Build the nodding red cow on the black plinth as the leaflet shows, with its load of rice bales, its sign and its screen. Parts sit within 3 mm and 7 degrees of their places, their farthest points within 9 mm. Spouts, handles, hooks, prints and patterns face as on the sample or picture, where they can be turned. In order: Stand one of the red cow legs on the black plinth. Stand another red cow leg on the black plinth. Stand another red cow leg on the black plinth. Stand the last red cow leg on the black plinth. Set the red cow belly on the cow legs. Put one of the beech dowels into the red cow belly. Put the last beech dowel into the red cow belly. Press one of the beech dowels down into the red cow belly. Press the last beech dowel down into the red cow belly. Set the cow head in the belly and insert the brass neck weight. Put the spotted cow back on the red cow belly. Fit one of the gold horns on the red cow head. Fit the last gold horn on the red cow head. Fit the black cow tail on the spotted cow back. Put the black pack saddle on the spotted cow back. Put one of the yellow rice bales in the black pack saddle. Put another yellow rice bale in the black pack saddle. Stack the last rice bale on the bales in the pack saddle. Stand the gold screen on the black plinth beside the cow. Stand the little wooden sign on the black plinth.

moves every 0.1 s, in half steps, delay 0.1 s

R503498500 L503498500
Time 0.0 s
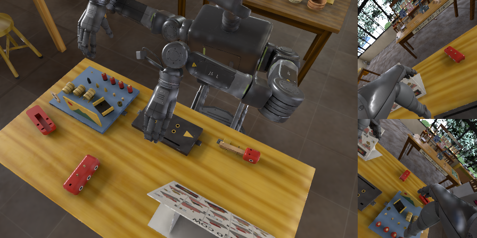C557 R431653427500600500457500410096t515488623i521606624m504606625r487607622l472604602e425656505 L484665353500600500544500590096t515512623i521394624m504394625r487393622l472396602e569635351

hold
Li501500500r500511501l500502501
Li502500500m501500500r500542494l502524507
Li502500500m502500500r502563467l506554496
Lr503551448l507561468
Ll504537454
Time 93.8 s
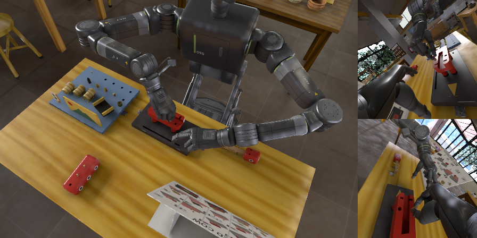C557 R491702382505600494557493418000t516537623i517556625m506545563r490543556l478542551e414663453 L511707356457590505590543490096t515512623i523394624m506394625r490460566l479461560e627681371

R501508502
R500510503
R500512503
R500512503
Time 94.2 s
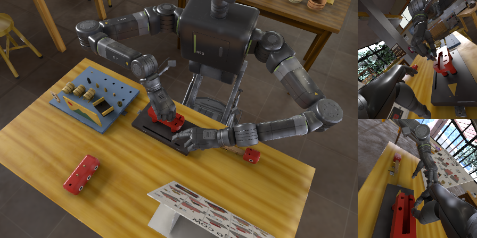C557 R491704382505600494557492418000t517537623i517556625m506545563r490543556l478542551e414664453 L511707356457590505590543490096t515512623i523394624m506394625r490460566l479461560e627681371

R500512503
Rt498506498i501492497
R498502501
Rt497495502i499504501m500499511r500497510l501497508
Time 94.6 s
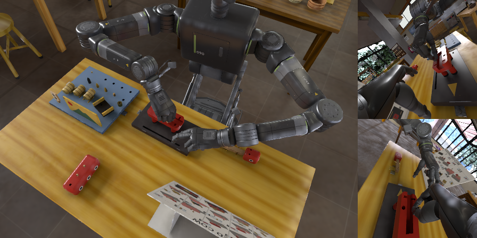C557 R492705382505600494557493418000t518542622i517552624m507545563r490543556l478542551e414665453 L511707356457590505590543490096t515512623i523394624m506394625r490460566l479461560e627681371

Rt498499501i500499500m500499510r500497509
Rt499504499i501494498m500499505r500499505l500499504
R498500501t499502499i500495498m500500498r500500498l500501498
R501500502t500500499i500499500m500500494r500500498
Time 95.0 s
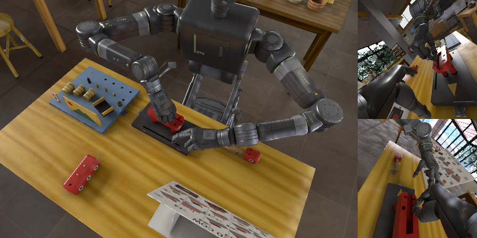C557 R492705382505600494557493418000t518542623i517553624m507543570r490540563l479539557e414664453 L511707356457590505590543490096t515512623i523394624m506394625r490460566l479461560e627681371

R501498502498502501500t500497500i500502500m500501497r500500498l500501498
Rt499494501i499506500m500500499l500500499
Rt499490501i499510500m500500502r500500501l500500501
Rt498483502i499513501r500500502l501499502
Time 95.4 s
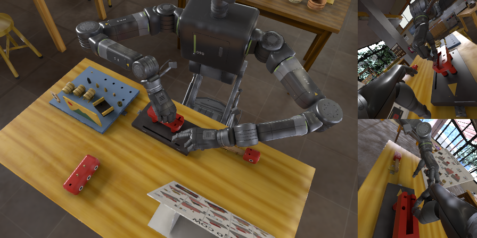C557 R492705382504600494556493418001t517536623i516561624m507544568r490540562l478540556e414664453 L511707356457590505590543490096t515512623i523394624m506394625r490460566l479461560e627681371

R500486503t497482502i499510501m500501503r500500503l501499503
R499464506500502500500t497483501m500500502
R484458515501512502500t499494500m500500502r500500502l500500502
R454472535503522500500t500502500i500501500m499500502r500500502e482480548
